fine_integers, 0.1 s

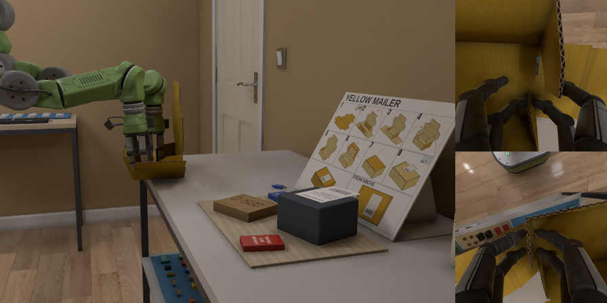R 492 -68 831, 10 -3 -99, 27 96 0, 15, tips 18 -15 146, 18 16 147, -18 16 146, -18 -16 147. L 563 145 801, 1 0 -100, 7 100 0, 75, tips 18 46 147, 18 -45 147, -18 -6 141, -18 7 141. Base. Camera 350 -1451 1123, 28 94 -18, 96 -28 0
49210,-6752,83076,4191,30111,-227,1460,1806,-1507,14649,1842,1554,14684,-1842,1558,14643,-1842,-1566,14684,56277,14549,80112,1150,31318,49,7550,1832,4610,14676,1842,-4540,14699,-1842,-649,14071,-1842,696,14058,0,0,0

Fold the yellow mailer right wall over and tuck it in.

49088,-6783,83016,4442,29999,-264,491,1806,-1007,14649,1842,954,14684,-1842,1058,14643,-1842,-966,14684,56189,14546,79782,1181,31402,45,7569,1832,4626,14614,1842,-4577,14699,-1842,882,13249,-1842,-852,13255,12,4,2
